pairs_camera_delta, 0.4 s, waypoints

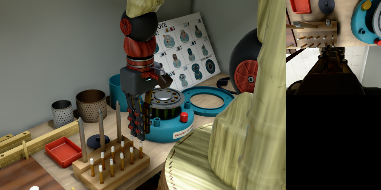R -2 88 771, 2 88 47, 71 -35 62, 18. Camera 564, -1 -89 -46

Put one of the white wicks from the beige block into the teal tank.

position x=-3 y=+7 z=+0 rotation rx=-0.4 ry=-0.3 rz=+0.5
